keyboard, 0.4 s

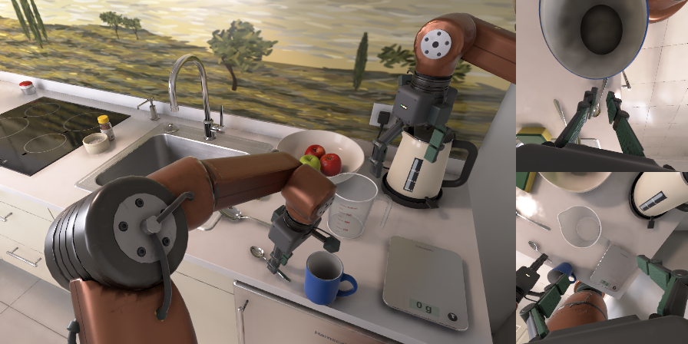R 314 406 565, 0 100 0, 93 0 37, 138. L 44 624 484, -18 97 18, -72 0 -70, 23. Camera 665, -1 59 81, 100 1 0

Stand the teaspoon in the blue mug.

L> a1 f9 w1
